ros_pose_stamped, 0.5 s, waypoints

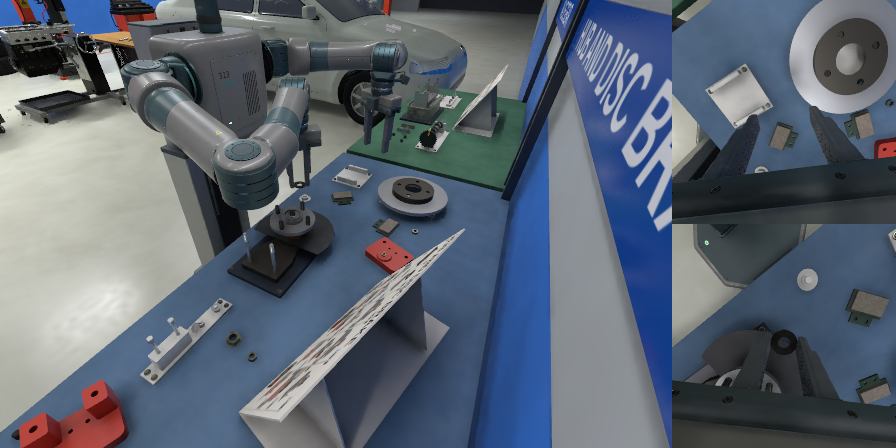R 364 -56 127, 0 1 -100, 70 71 0, 36. L 501 201 180, 0 0 -100, 92 -38 0, 71. Base. Camera 838 -722 607, -36 70 -62, 88 48 2
right_pose: {position: {x: 0.3636, y: -0.0558, z: 0.1266}, orientation: {x: -0.378, y: -0.926, z: -0.003, w: 0.003}}
right_gripper: {position: 0.0359}
left_pose: {position: {x: 0.5005, y: 0.2010, z: 0.1804}, orientation: {x: -0.831, y: -0.556, z: -0.001, w: 0.000}}
left_gripper: {position: 0.0710}
base: {forward: 0.0000, left: 0.0000, turn_left: 0.000}

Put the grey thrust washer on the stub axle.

right_pose: {position: {x: 0.4148, y: -0.1635, z: 0.1521}, orientation: {x: -0.485, y: -0.874, z: -0.001, w: 0.002}}
right_gripper: {position: 0.0003}
left_pose: {position: {x: 0.5002, y: 0.2005, z: 0.1802}, orientation: {x: -0.831, y: -0.556, z: -0.001, w: 0.001}}
